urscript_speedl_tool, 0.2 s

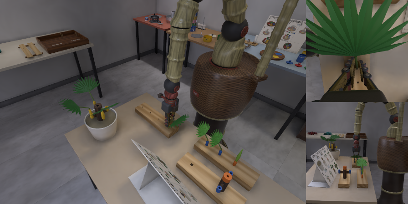R 96 762 723, 0 100 0, -73 0 -68, 12. Camera 827, 0 64 77, 100 0 0

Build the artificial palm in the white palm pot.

speedl(in_tool([-0.001, 0.004, -0.070, 0.00, 0.00, 0.00]), a=5)
rq_move(241)
